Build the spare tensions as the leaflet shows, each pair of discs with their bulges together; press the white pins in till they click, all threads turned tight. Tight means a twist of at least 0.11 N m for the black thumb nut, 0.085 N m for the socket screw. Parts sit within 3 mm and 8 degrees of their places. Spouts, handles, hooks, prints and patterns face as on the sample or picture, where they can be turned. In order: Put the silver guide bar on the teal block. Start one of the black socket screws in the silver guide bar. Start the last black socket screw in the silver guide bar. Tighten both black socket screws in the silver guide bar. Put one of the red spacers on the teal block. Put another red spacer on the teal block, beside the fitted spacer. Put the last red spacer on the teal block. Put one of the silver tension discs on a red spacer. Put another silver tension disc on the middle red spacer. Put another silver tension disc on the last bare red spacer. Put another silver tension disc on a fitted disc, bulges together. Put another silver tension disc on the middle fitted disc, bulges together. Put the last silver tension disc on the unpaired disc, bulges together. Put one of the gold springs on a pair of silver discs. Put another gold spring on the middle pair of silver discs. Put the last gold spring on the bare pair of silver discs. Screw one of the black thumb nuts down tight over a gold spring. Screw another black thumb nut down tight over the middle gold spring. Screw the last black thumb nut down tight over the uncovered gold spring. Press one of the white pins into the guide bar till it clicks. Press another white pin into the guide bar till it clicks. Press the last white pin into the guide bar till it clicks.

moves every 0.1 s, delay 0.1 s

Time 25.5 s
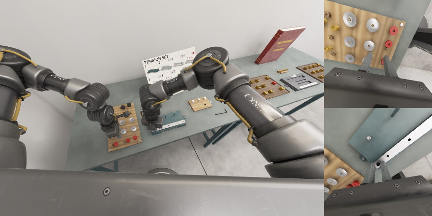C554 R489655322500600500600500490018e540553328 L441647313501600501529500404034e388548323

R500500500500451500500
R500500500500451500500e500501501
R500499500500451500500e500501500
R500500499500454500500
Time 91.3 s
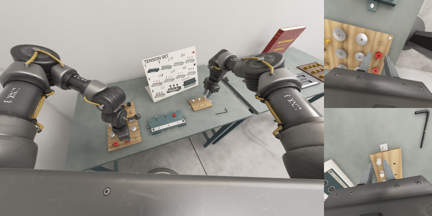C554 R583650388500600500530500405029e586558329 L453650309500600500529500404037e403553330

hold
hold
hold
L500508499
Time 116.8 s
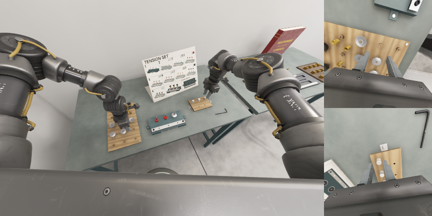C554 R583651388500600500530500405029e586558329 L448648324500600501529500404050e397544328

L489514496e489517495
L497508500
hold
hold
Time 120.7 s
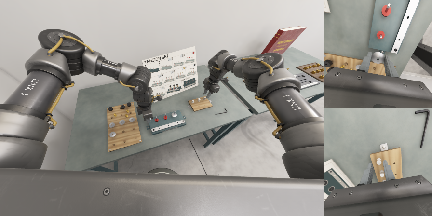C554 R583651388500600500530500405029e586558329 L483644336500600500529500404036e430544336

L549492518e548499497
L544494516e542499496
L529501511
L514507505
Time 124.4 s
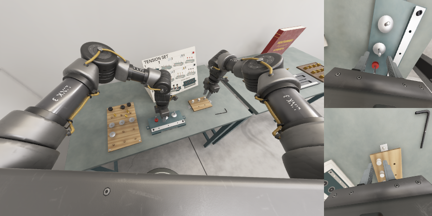C554 R583651388500600500530500405029e585558329 L500652342500600501529500404050e447551335

L449497482
L449497482
L450497482e454494494
L450497483499499501500e454492493
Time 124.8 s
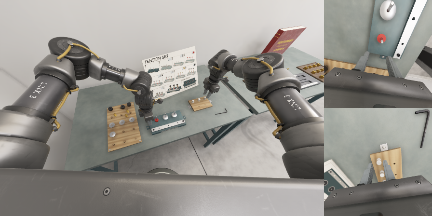C554 R583650388500600500530500405029e586558329 L478651335500600501529500404050e426549336

L449497482e452495489
L449496482e451495486
L448498481e451496483
L450496484e450494479
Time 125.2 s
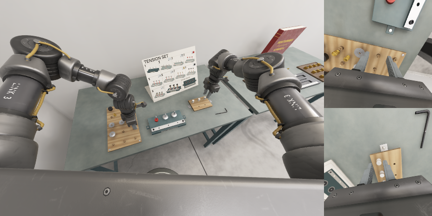C554 R583651388500600500530500405029e586558329 L456649327500600500530500405050e406546331

L450498482e449496475
L450497482e447504469
L453498484e447509465
L466507488
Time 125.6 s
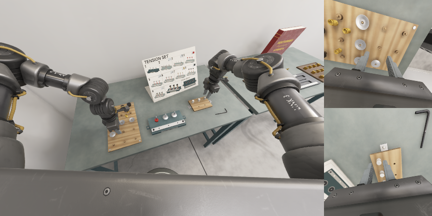C554 R583651388500600500530500405029e586558329 L436648320500600500530500405050e384546321

L481514494
L493512498
hold
hold
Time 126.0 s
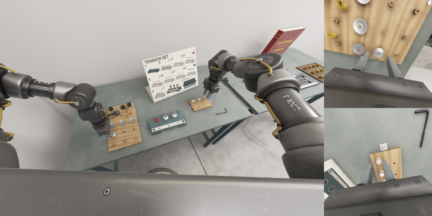C554 R583651388500600500530500405029e586558329 L426652317500600500530500405050e374551313

L501500499
L500502499
L500509499
L501516499501501499500
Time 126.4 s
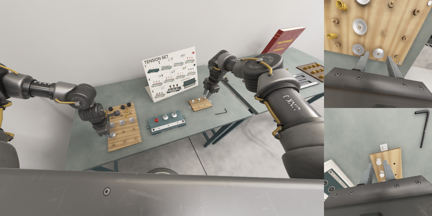C554 R583651388500600500530500405029e586558329 L426653317500600500530500405050e374551314

L501517498
L500514499500500500500
L500508499
hold
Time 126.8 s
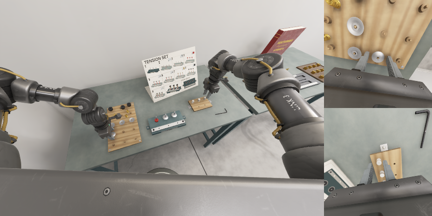C554 R583651388500600500530500405029e586558329 L426659317500600500529500404050e374557313

hold
hold
L500500500500500500460
L500500500500500500460
L500500500500500500460
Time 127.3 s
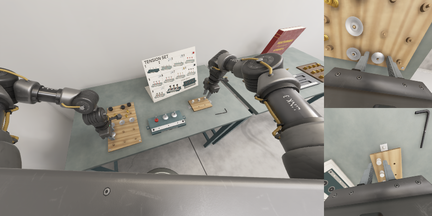C554 R583651388500600500530500405029e586558329 L426660317500600500529500404050e374557313

L500499500500500500460
L500499500500500500464
hold
L502493500
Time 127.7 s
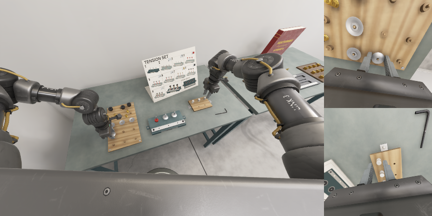C554 R583651388500600500530500405029e586558329 L426660317500600500529500404036e374557313

L505480501
L516472505e513478512
L531473511e530477523
L545480516
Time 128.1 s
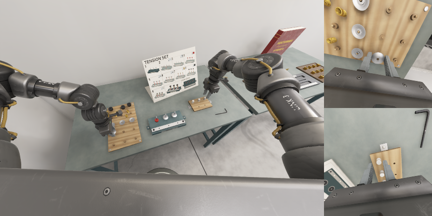C554 R583651388500600500530500405029e586559329 L431652318500600500529500404036e377552315

L551487519
L552491519
L552493518
L552493518e551495519
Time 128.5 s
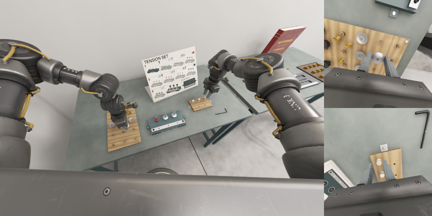C554 R583651388500600500530500405029e586558329 L451646326500600500529500404036e396547327

L552493518e551493516
L553492518
L552492519
L551494518
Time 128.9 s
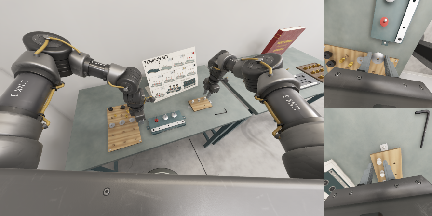C554 R583651388500600500530500405029e586558329 L474643333500600500529500404036e417545334

L547493517
L537497513
L522504508
L509509503
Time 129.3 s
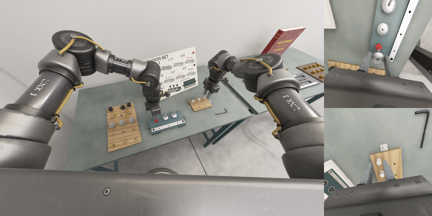C554 R583651388500600500530500405029e585559329 L491642340500600500529500404036e435545336

L501510501
L499507500
hold
hold
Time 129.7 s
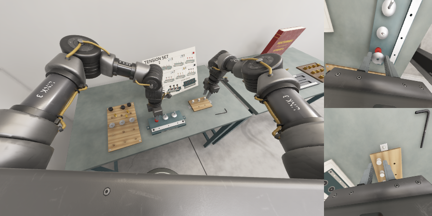C554 R583651388500600500530500405029e586559329 L493645340500600500529500404036e439548336

L500500500
hold
L499501500
L499503500
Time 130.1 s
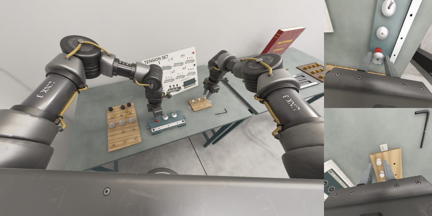C554 R583651388500600500530500405029e586559329 L492645340500600500529500404036e438548336

L500505500
L500506500e502500500
L500507500e502502500
L500509500e501505501
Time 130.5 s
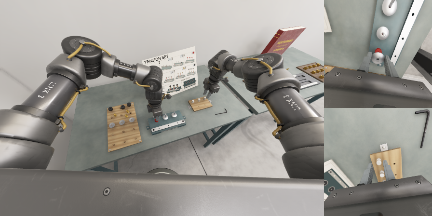C554 R583651388500600500530500405029e586558329 L492647340500600500529500404036e439548336

L500508500
hold
hold
hold
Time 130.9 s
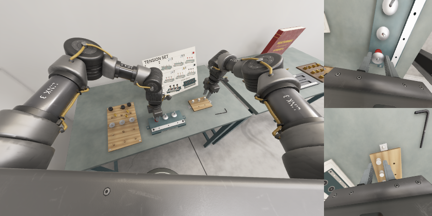C554 R583651388500600500530500405029e586558330 L492649340500600500529500404036e439550336

L500503498
hold
hold
L500501500
hold
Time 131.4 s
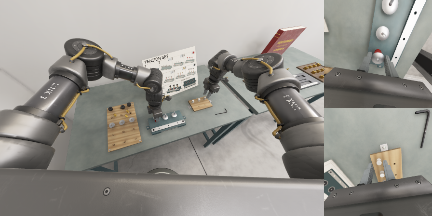C554 R583651388500600500530500405029e586558329 L492650340500600500529500404036e439550336

hold
hold
L500508500
L500516500
